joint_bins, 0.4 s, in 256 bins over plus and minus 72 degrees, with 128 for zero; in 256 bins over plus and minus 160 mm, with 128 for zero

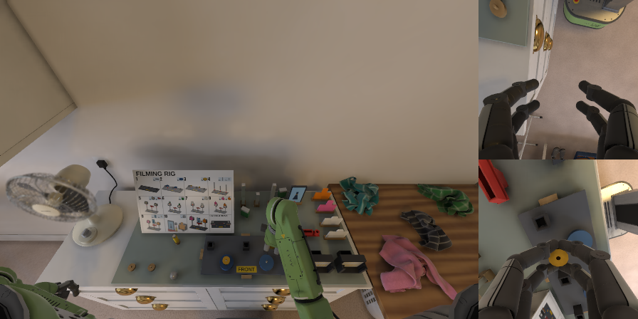R joints -13 -29 51 87 125 140 -23, 392 -127 98, 1 -1 -100, -95 31 -1, 0, tips 19 -6 145, 18 7 144, -18 7 144, -18 -6 144. L joints 72 -12 39 86 119 149 57, 196 550 103, 0 0 -100, -99 -16 0, 59, tips 18 38 146, 18 -37 147, -18 -37 147, -18 37 147. Torso joints 783. Base. Camera 114 2 833, 72 0 -70, 0 -100 0

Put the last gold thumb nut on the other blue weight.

119 118 123 136 136 118 117 0 128 128 128 128 128 128 128 128 128 128 128 128 128 128 128 128 128 128 128 118 128 128 128 128 128 128 128 128 128 128 128 128 128 128 128 128
